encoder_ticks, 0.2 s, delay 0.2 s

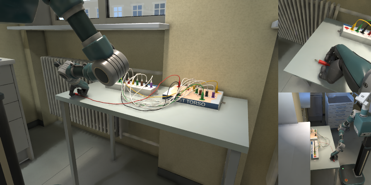R joints 21 28 -81 107 -14 -58 102, 353 96 2, 1 43 -90, 100 -2 0, 10, tips 18 29 107, 18 65 108, 7 44 74, -10 40 66, -21 39 60. Torso joints 776. Base. Camera -282 -678 338, 82 47 -32, 50 -87 1
2285,2363,1122,3264,1888,1386,3207,10,18,29,107,18,65,108,7,44,74,-10,40,66,-21,39,60,776,0,0,2048

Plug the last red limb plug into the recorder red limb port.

2282,2359,1123,3250,1883,1398,3210,8,18,32,106,18,62,108,7,44,74,-10,40,65,-21,39,60,776,0,0,2048
